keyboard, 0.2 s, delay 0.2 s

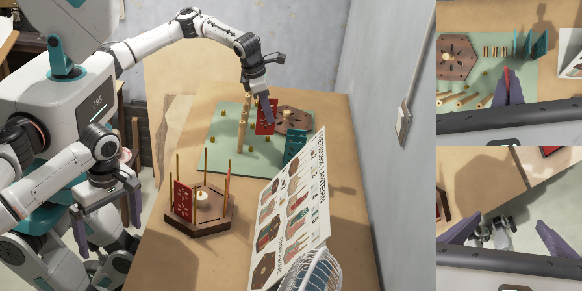R -211 800 795, 0 100 0, -71 0 -70, 128. L 192 779 1305, 35 94 5, 3 4 -100, 3. Base. Camera 948, 2 56 83, 100 -4 0

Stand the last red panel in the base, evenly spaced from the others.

L> a34 r16 s28 q3 x3
